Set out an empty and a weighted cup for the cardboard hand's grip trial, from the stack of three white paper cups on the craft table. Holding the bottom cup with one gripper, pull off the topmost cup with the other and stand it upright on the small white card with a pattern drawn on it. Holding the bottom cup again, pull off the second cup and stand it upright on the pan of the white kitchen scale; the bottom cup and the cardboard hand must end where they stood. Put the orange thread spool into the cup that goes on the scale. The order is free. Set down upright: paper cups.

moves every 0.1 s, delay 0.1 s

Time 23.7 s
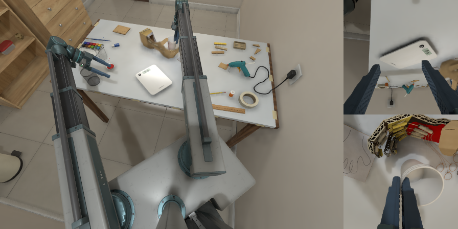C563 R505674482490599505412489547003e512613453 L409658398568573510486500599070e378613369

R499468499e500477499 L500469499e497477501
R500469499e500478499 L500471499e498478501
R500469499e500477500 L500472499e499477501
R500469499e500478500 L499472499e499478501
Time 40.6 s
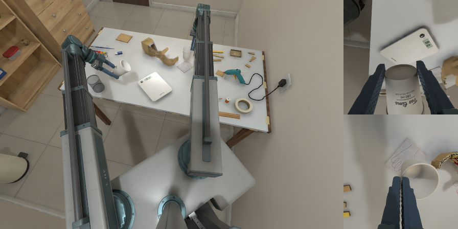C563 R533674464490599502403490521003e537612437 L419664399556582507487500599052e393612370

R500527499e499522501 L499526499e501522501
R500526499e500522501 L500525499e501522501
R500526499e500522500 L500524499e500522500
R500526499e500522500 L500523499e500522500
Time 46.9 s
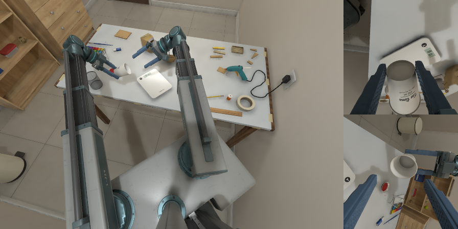C563 R455646404417555490446416492080e510612385 L419664399555583507487500599048e394612370

R552525493502500485500 L501490499501500493500
R552527491502500483500 L500490499501500493500
R552525491502500482500 L499489499501500494500
R553524491502500482500 L500489498501500494500
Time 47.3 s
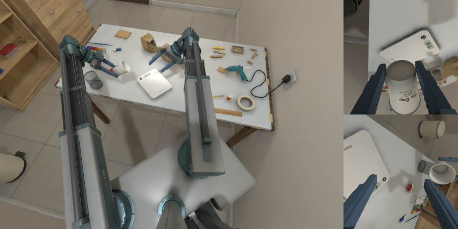C563 R477656402429570492431429490080e521612381 L419661399562578508487500599048e390612370

R554522491503500482500 L501489498500500494500
R555521491503500481500 L500489499500500493500
R555519491502500481500 L500488500501500494500
R556516490502500481500 L500488499501500494500
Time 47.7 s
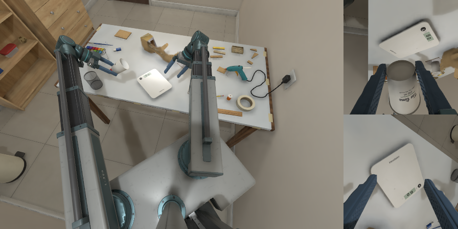C563 R500666398450586495415449488080e530612376 L419657399569572509487501599048e386612370

R556514491502500481500 L500488499501500494500
R557511490502500480500 L500488499501500494500
R556508491502500481500 L500488499501500494500
R549505492502500483500 L500489498501500494500
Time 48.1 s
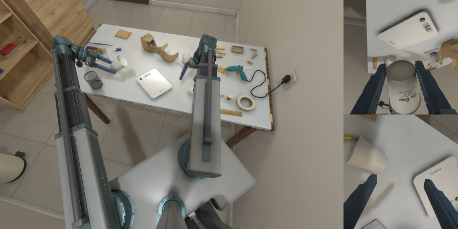C563 R524673395475597497404475487080e536612371 L419653399575565510487500599048e383612369

R542503493502500485500 L500490499501500495500
R531501494502499489500 L500492499501500496500
R522499496501500492500 L500494499
R512498497 L500496498500500499500
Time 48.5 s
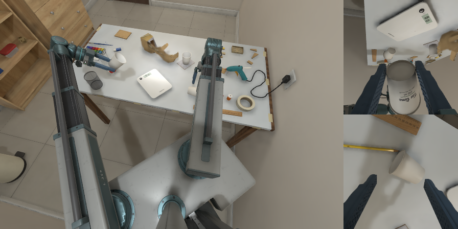C563 R542674392496600500401496486080e540612367 L419649399580559510487500599048e380612369

R504498499500500498500
hold
R499499499
R500499499501499501460
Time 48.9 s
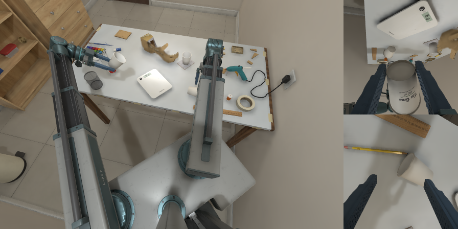C563 R546674392500600500401500487080e540612367 L419649399580559510487500599048e380612369

R500499499501497502460
R501499499502493504460
R502498500502489507500
R503498501503487508460
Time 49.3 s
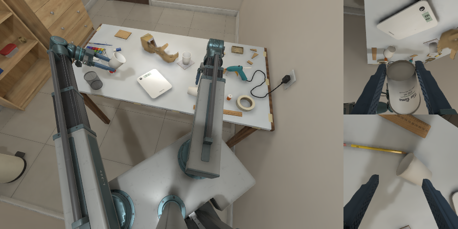C563 R546674392497600501402497481066e542612366 L419649399580559510487500599048e380612369

R502497501504486509470
R502496501505486509500
R502495501505486509500
R503495501505486508500
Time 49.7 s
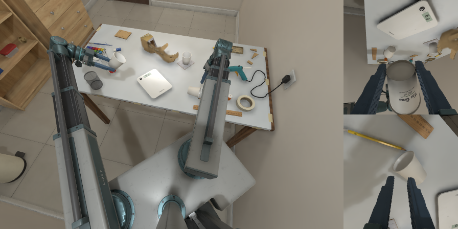C563 R547674393484599505408487462022e549612365 L419649399580559510487500599048e380612369

R503494500506485508500
R502493500507485508500
R502492501507486508500
R502492501507487508500
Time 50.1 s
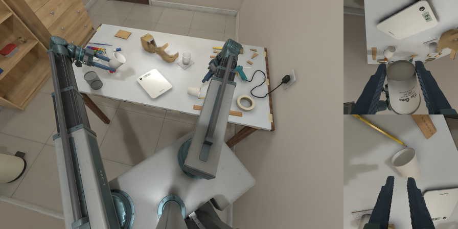C563 R548672393471595508421481442022e557612364 L419649399580559510487500599048e380612369

R503491501508487508500
R503491500508487508500
R503490501509487508500
R502489501509487508500
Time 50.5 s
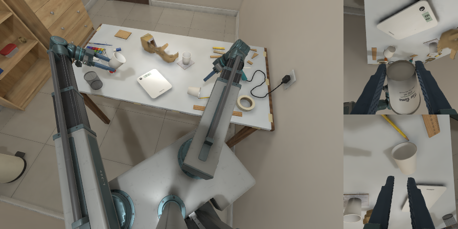C563 R549668394459590512436480426022e564612364 L419649399580559510487500599048e380612369

R502489500510487507500
R502488500510488507500
R502487500510488507500
R503487501510488507500
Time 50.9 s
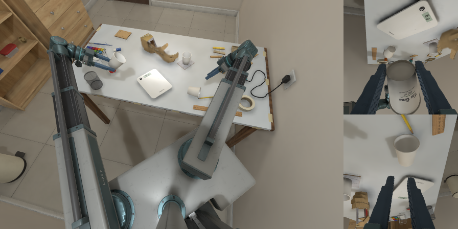C563 R550664395447584515453486413022e571612363 L419649399580559510487500599048e380612369

R502488501510490506500
R502489501509492505500
R501491499507494504500
R501493499505496503500
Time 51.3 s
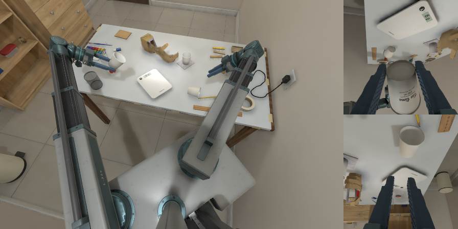C563 R551660396438576518468496405022e576612363 L419649399580559510487500599048e380612369

hold
R500498499501499501500
hold
hold
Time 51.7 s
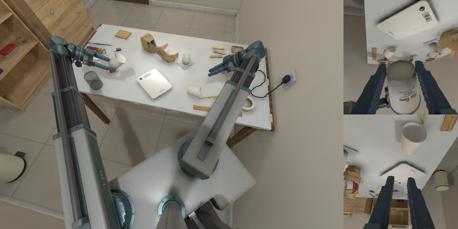C563 R551658396435574518472499404022e578612362 L419649399580559510487500599048e380612369

R500499499 L500499499
R500502499 L500502499
R500508499e500509501 L500507499e500509500
R500514499e500515500 L500514499e500515500
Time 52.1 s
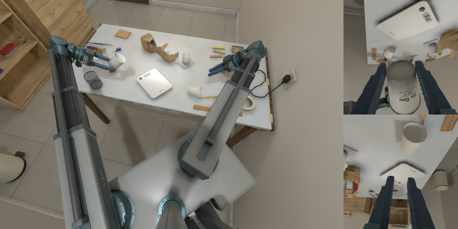C563 R551658396435574518472499404022e578611363 L419649399580559510487500599048e380611369

R500520499e499520501 L500520499e501520500
R500525499e498523501 L500525499e502523500
R500528499500500500500e496523501 L500528499e503523500
R500527498e497522501 L500527499e502522500
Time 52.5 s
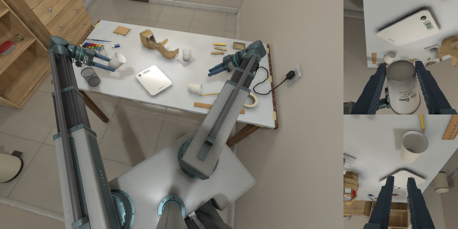C563 R551659396436574518472499404022e578610363 L419649399580559510487500599048e380610369

R500525498e499522500 L500524498e501522500
R500525499e499522500 L499524498e500522499
R500524499e500522501 L499524499e500522500
R500524499e499522500 L500524499e500522500
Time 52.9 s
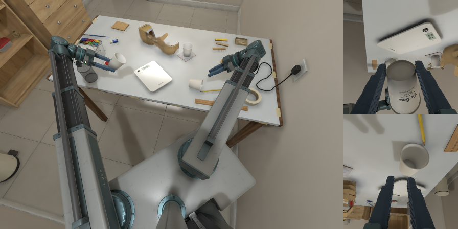C563 R551659396436575518472499404022e578610363 L419649399579560510487500599048e381610369

R500524499e499522500 L500524499e501522500
R500524499e499522500 L500524499e500522500
R500524499e499522500 L500523499e500522500
R500524499e500522500 L500523499e500522500
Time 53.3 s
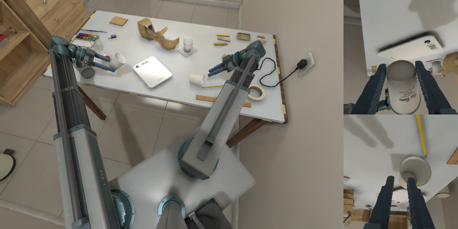C563 R551659396436575518472499404022e578610363 L419649399579560510487500599048e381610369

R500523499e500523500 L500522499e499523500
R500519499e502523500 L499518499e498523500
R500513499e502517500 L499512499e498517499
L500505499
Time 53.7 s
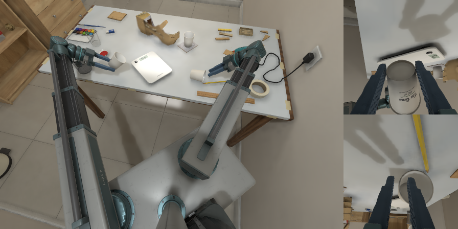C563 R551658396435574518472499404022e578611363 L419649399580559510487500599048e380611369

hold
hold
hold
R494499501
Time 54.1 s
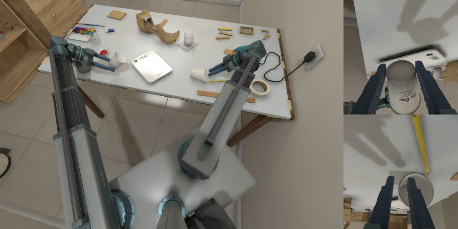C563 R551658396435574518472499404022e578612363 L419649399580559510487500599048e380612369

R488499503500499500500
R487499504
R489498503
R494498501
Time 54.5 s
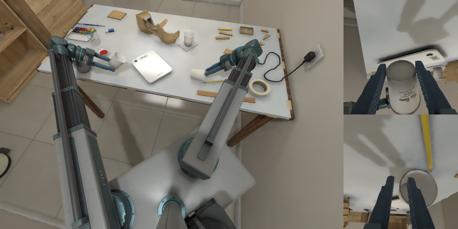C563 R547658397435574517473499404022e575612364 L419649399580559510487500599048e380612369

hold
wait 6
R499498499500499500478
hold
R500499499500500500500
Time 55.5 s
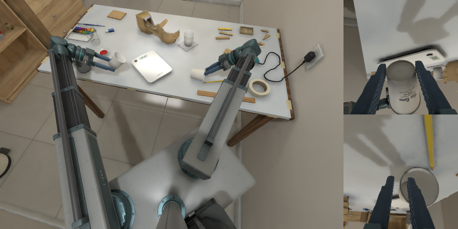C563 R546658398435574517474499404022e574612365 L419649399580559510487500599048e380612369

hold
hold
hold
hold
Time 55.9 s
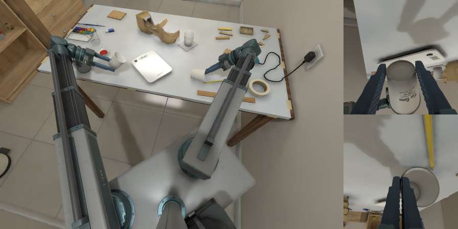C563 R546658398435574517473499404003e574612365 L419649399580559510487500599048e380612369

hold
R500497499 L500497499
R500493499e501495501 L500492499e499495499
R500486499e500488501 L500486498e499488499
R500479499e501482501 L500480498e500482499
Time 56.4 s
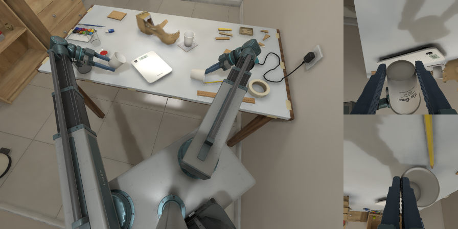C563 R546658398435574517473499404003e574612365 L419649399580558510487500599048e380612369

R500474499e502478500 L500474499e499478500
R500469499e503477500 L500469499e497477500
R500470499500500500500e503478500 L499470499e497478500
R500471499e502477500 L499471499e498477500
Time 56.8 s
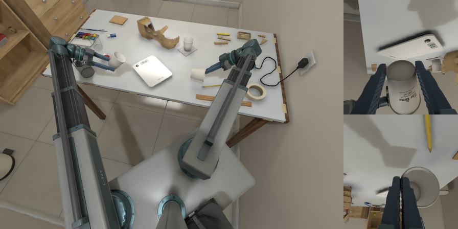C563 R546657398434573517473499404003e575613365 L419648399581557511487500599048e380613369

R500471499e501477500 L500472499e499477500
R500472499e500478500 L500473499e500478500
R500472499e500477500 L500472499e500477500
R499473499e500477500 L500474499e500477500
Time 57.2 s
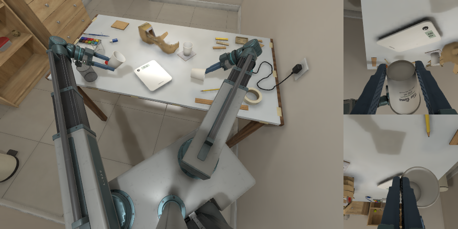C563 R546657398433572517473498404003e575613365 L419648399581557511487500599048e379613369

R499473499e500478500 L500474498e500478499
R500473499e500477500 L500473498e500477499
R500472499e501478500 L500472499e500478500
R500473498e501478500 L500473499e500478500
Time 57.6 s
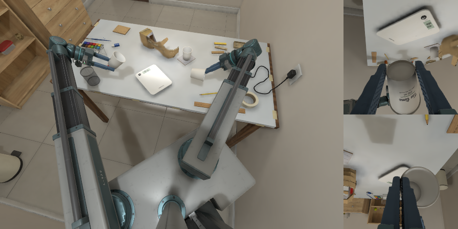C563 R546657398433572517473498404003e575613365 L419648399581557510487500599048e379613369

R500476498e499477500 L500476499e501477500
R500482499e497481501 L500483499e503481500
R500490499e498489501 L500490499e502489500
hold
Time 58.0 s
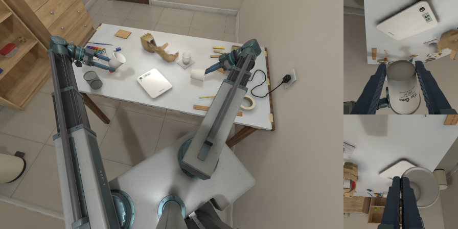C563 R546658398435574517473499404003e574612365 L419649399580559510487500599048e380612369

hold
hold
hold
R489499502500498500500 L500502498500500502500
R476501505499496499500 L500505498499500504500
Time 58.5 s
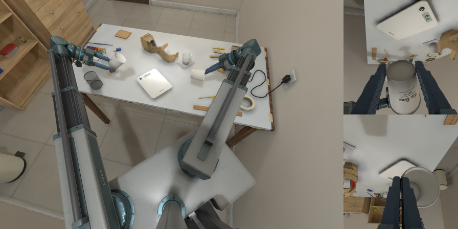C563 R546658398435574517473499404003e574612365 L419649399580559510487500599048e380612369

R463502508498493498500 L500509499498500506500
R456502509498492498500 L499511499498500507500
R452502510498491498500 L500512499498500508500
R451501510498491498500 L500512499497500508500
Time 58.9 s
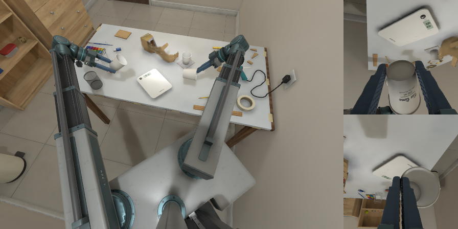C563 R532659401435576509482497402003e563612372 L419652399576565509487502599048e382612370

R451500511498491499500 L500511499497500508500
R451500511498491499500 L499511499498500508500
R452499510498491499500 L500510499498500508500
R452499510499491500500 L500510498498500508500
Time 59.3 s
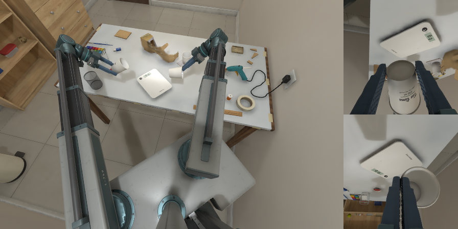C563 R511661406437578498495493400003e545612382 L419658399568573506487504599048e387612371

R452498511498491500500 L500510498498500508500
R451498511498491500500 L500509499498500508500
R451497511498491501500 L500509500497500508500
R452496510498491501500 L500508499497500508500
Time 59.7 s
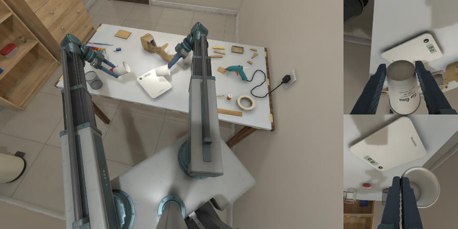C563 R490661411439578487509490401003e527612394 L419663399558581504486506599048e392612372

R452496509498492501500 L500507499498500508500
R452497508498492500500 L500507499498500508500
R457498503498495500500 L500505499498500507500
R464498499499497499500 L500504499498500506500
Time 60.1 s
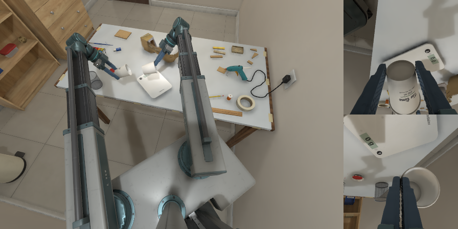C563 R469660416441577477521487403003e509612404 L419667399549587500485508599048e397612374

R472499496 L500502498499500504500
R480499496 L500501499499500503500
R490499497 L500500499
R497498498
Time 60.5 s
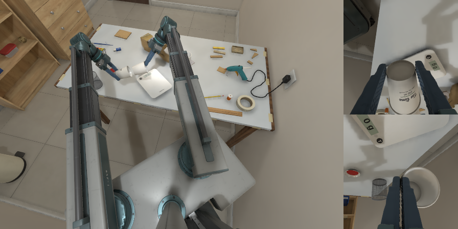C563 R457661415442578474524486404003e497612406 L419669399543590498485509598048e401612375

hold
hold
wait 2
R497499499500500499500
R493500498500500498500
